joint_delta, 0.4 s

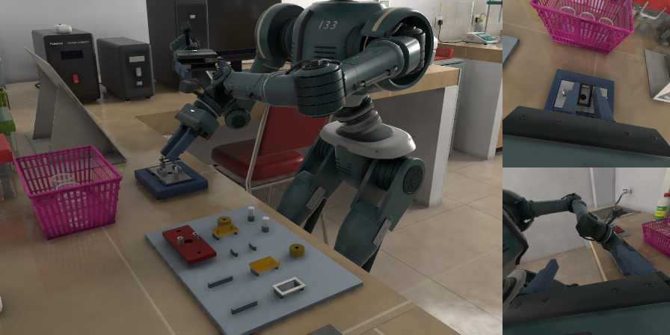R joints 11 28 16 130 -71 89 -36, 338 -153 215, 12 97 -20, 99 -12 3, 110. L joints 83 18 -96 107 -146 85 94, 521 6 74, 74 -1 -68, -1 -100 0, 25. Torso joints 317. Base. Camera 890 946 421, -49 -79 -36, -85 53 -1

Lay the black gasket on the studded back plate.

L476494485481473487512497
